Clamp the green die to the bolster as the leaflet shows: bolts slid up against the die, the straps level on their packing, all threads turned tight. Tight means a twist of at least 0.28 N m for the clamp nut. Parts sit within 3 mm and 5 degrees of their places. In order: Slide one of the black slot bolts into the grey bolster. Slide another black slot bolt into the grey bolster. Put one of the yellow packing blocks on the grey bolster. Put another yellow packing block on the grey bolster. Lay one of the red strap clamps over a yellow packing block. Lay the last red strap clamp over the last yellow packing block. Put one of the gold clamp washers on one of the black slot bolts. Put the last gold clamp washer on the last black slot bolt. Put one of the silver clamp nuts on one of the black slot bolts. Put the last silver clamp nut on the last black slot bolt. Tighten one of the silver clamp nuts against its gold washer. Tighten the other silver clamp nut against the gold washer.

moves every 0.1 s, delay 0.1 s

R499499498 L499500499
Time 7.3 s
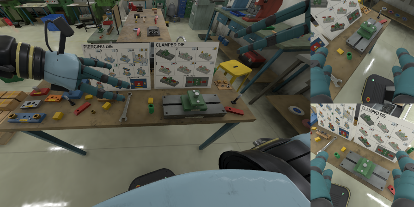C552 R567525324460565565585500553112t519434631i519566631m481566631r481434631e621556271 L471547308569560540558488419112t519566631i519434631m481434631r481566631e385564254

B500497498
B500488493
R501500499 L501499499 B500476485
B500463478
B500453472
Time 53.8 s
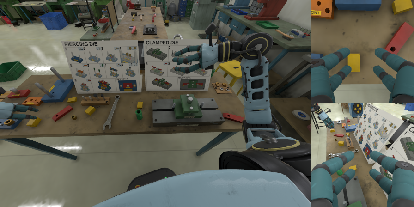C552 R524553344412537529531500595026t519479631i519521631m481521631r481479631e598592286 L345607318500592540600499501042t519529631i519471631m481471631r481529631e379574229

L492498501501500501500
hold
hold
hold
R500500499
hold
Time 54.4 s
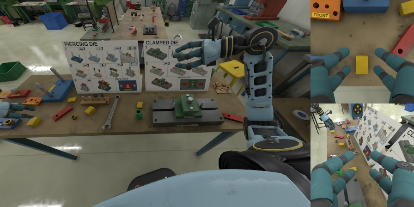C552 R524551344412537529531500595026t519479631i519521631m481521631r481479631e598590288 L342607319500591541600500501042t519529631i519471631m481471631r481529631e379573232

hold
R501500499
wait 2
L500508500
L500517500
R500500499 L500524500
L501525499
L501524499
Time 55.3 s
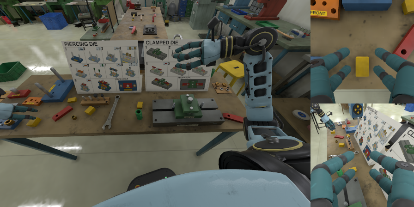C552 R524551344412537529531500595026t519479631i519521631m481521631r481479631e598590288 L341611320500591541600500501042t519529631i519471631m481471631r481529631e380575232

L501520499
L501513499
L501506499
hold
Lt500495500i500505500m500505500r500495500
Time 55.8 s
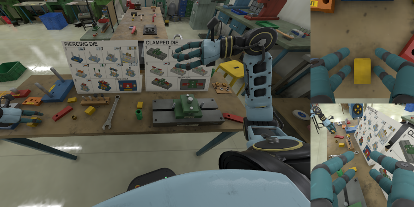C552 R524551344412537529531500595026t519479631i519521631m481521631r481479631e598590288 L342619320500591541600500501042t519529631i519471631m481471631r481529631e380577231

Lt500499500i500502500m500502500r500498500
Lt500495500i500508499m500508499r500492499
Lt500496500i500505500m500504500r500496500
Lm500504500r500496500
Lt500496501i500504501m500503501r500496501
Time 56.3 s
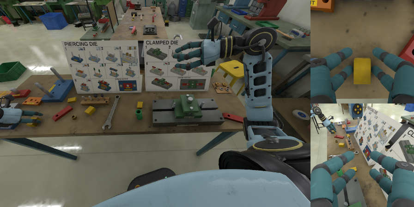C552 R524551344412537529531500595026t519479631i519521631m481521631r481479631e598590288 L342619319499591541600500501031t519524631i519477630m481477630r481524630e380577231

Lt500496500i500504500m500504500
Lt500499500i500501500m500501500r500499500
Lt500496498i500507497m500508497r500492497
Lt500492497i500514495m500515495r500485495
Lt500489496i500517493m500519493r500481493
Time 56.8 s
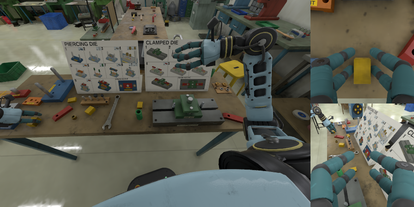C552 R524551344412537529531500595026t519479631i519521631m481521631r481479631e598590288 L342619319499591541600500501022t519519631i519481630m481479631r481522631e380577231

Lt500492497i500512495
Lt500497498
Lt500508504i500487506m500502501r500497501
Lt500508504
Lm500503500r500496500
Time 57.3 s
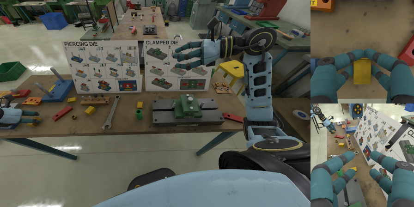C552 R524551344412537529531500595026t519479631i519521631m481521631r481479631e598590288 L342619319499591541600500501001t519512628i519494626m481479631r481521631e380577231

Lm500505500r500495499
Lr500494499
Lt500501500m500506499
L501494499m500507498r500493498
L503485500
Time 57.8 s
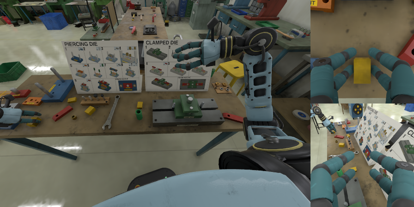C552 R524551345412537529531500595026t519479631i519521631m481521631r481479631e598590288 L342619319499591541600500501020t519518631i519482631m481479632r481521632e380577231

L515475501m500508498r500492498
L535468502r500492497e498499492
L554469502m500509497r500491497
L567473504
L572477505m500510496r500490497
